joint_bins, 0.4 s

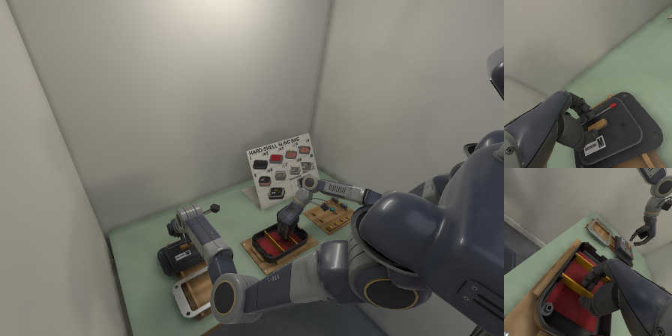R joints 16 40 -49 51 70 -71 -81, 514 -33 840, 0 6 -100, -3 100 6, 16, tips 15 32 125, 24 63 126, 6 62 125, -10 40 62, -21 39 56. L joints 38 53 -57 47 40 -48 4, 670 342 894, 0 0 -100, -100 -5 0, 20, tips 15 -30 124, 24 -64 125, 6 -65 126, -10 -40 66, -21 -39 60. Torso joints 686. Base. Camera 4 522 1623, 69 -49 -53, -57 -82 3

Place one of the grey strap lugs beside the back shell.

136 132 120 146 130 120 144 43 128 128 128 128 128 128 128 127 128 128 128 130 128 128 129 128 128 128 128 128 128 128 52 128 128 128 128 128 128 128 128 128 128 128 128 128 128 128 128 128 128 128
